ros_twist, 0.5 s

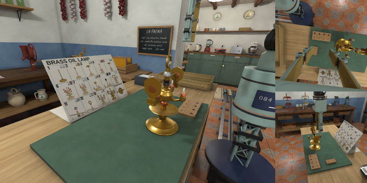R 471 -432 384, 0 0 -100, 100 0 0, 70. Camera 1180 -260 355, -79 -50 -35, -55 84 3

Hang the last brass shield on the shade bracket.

finished: true
